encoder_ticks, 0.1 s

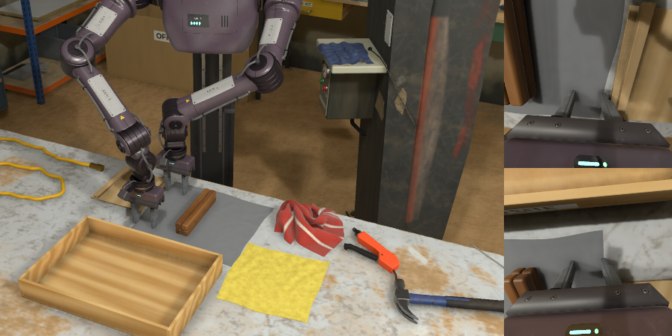R joints 62 29 -102 70 -57 -14 -28, 473 -177 14, 0 0 -100, -38 -92 0, 48. L joints 59 -9 -115 71 -61 -22 -32, 298 -101 13, 0 0 -100, -39 -92 0, 47. Torso joints 881. Base. Camera 1945 68 1114, -85 3 -53, 2 100 3
2756,2384,883,2849,1397,1885,1728,48,2724,1942,739,2855,1349,1794,1687,47,881,0,0,2048

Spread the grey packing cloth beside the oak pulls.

2755,2384,883,2848,1399,1886,1726,45,2722,1941,737,2854,1350,1793,1686,43,881,0,0,2048
